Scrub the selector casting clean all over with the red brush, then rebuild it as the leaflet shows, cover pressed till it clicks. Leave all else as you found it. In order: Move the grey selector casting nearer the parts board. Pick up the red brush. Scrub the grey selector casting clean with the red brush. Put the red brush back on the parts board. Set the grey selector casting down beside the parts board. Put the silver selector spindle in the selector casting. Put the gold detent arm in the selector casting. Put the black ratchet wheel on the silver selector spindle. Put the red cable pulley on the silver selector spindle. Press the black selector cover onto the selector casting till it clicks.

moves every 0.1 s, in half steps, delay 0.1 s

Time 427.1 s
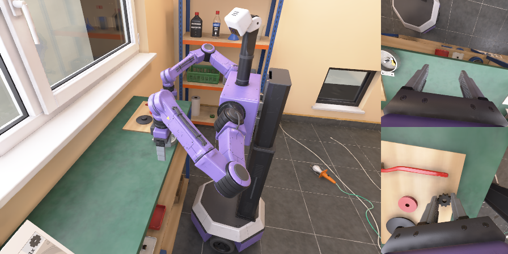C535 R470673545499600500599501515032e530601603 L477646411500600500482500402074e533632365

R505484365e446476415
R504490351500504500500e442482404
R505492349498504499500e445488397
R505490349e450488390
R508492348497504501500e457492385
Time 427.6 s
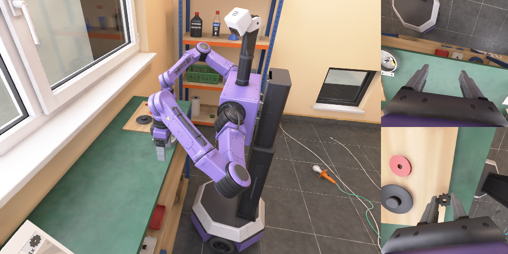C535 R471670519500600501599500512032e520596587 L477646411500600500482500402074e533632365

R506492347e462496378
R506496347499504502500e468502374
R503500348e474510371
R505508349498504499500e480520367
R505514356497504501500e488526373
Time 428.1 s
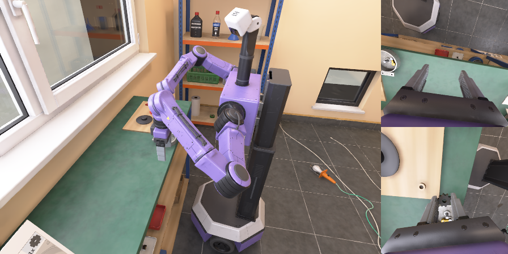C535 R472669489500600501599500510032e512595563 L477646411500600500482500402074e533632365

R505514395
R502508440
hold
hold
hold
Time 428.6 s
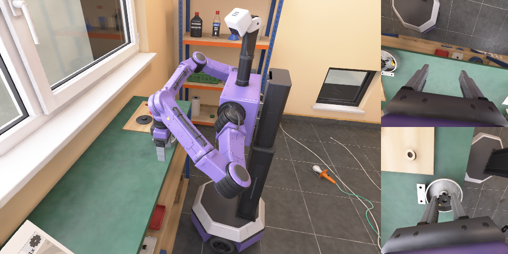C535 R473671473499600500600501509032e511599546 L477646411500600500482500402074e533632365

R500500500
R500504500
R498510499501502498500
R497518501
R498526499
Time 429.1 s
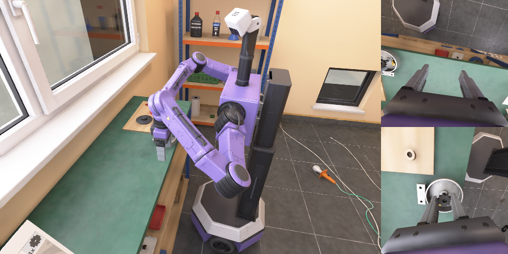C535 R472671473500600500600500508032e511599546 L477646411500600500482500402074e533632365

R500534500
R500536500
R500530500
R500518500
hold
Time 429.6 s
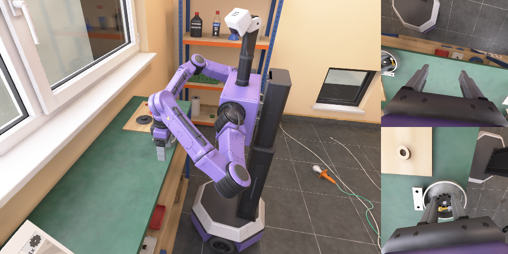C535 R472678473500600500600500508032e510602545 L477646411500600500482500402074e533632365

hold
R500504500500500500510
R500504500500500500508
hold
hold
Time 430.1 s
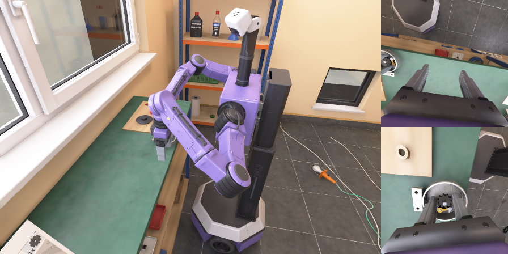C535 R472678472500600500600500508040e510602544 L477646411500600500482500402074e533632365

R502494501
R501472503
R499448508e506478511
R486444537500500500503e504476535
R473456571500500500510e501482562
R459476602e499490581
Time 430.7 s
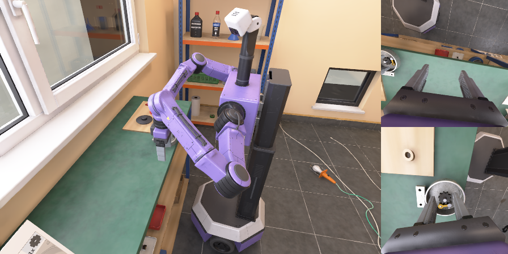C535 R472673474500600500600500508043e510599546 L477646411500600500482500402074e533632365

R454490620501500498507e500500590
R451498625
R453500626501500498507
R453500626
R453500626500500500500
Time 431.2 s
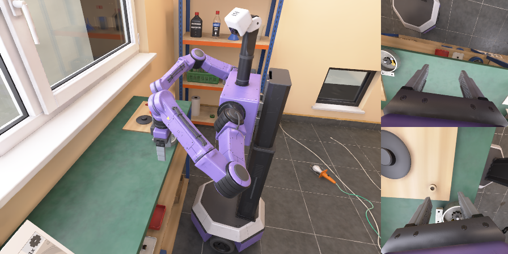C535 R463670496500600500600500508064e511599563 L477646411500600500482500402074e533632365

R452500628e513512576
R453500626e514516572
R451500627e515520566
R453500626502500501503e515518559
R451500627e516518553
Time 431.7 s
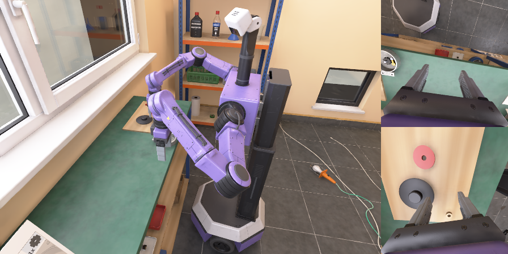C535 R454670521500600500600500508064e513601578 L477646411500600500482500402074e533632365

R456500620e513518545
R468500588
hold
R493498516500500500500
hold
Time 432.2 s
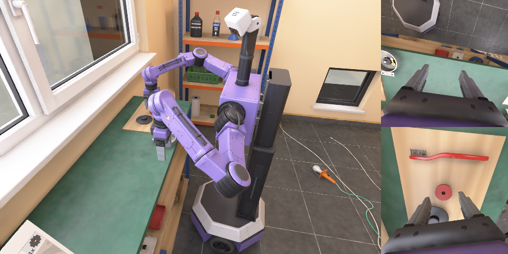C535 R446670541500600500600500508067e516604586 L477646411500600500482500402074e533632365

R500500500
hold
hold
hold
hold
